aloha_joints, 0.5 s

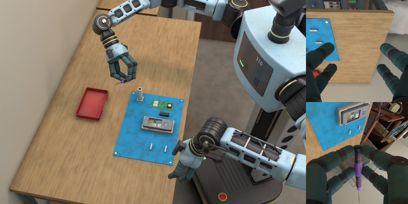R joints 97 47 -102 68 -30 82 47, 527 -167 182, -21 77 -60, -77 25 59, 7, tips 18 -10 130, 19 12 131, -19 14 130, -19 -10 128. L joints 125 67 -118 120 96 -69 -68, 475 230 174, 31 -17 -94, 48 88 0, 65, tips 19 41 131, 19 -41 131, -19 -41 131, -19 41 131. Torso joints 657. Base. Camera 707 680 1135, -19 -59 -79, -95 31 0
[2.180, 1.175, -2.055, 2.093, 1.673, -1.196, -1.186, 0.59, 0.019, 0.041, 0.131, 0.019, -0.041, 0.131, -0.019, -0.041, 0.131, -0.019, 0.041, 0.131, 1.687, 0.821, -1.785, 1.195, -0.519, 1.440, 0.815, 0.06, 0.018, -0.010, 0.130, 0.019, 0.012, 0.131, -0.019, 0.014, 0.130, -0.019, -0.010, 0.128, 0.657, 0.000, 0.000, 0.000]

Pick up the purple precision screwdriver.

[2.180, 1.174, -2.056, 2.092, 1.672, -1.196, -1.185, 0.59, 0.019, 0.041, 0.131, 0.019, -0.041, 0.131, -0.019, -0.041, 0.131, -0.019, 0.041, 0.131, 1.662, 1.134, -1.886, 1.496, -0.152, 1.202, 1.543, 0.00, 0.019, 0.005, 0.124, 0.019, -0.013, 0.117, -0.019, 0.002, 0.125, -0.019, 0.003, 0.122, 0.657, 0.000, 0.000, 0.000]
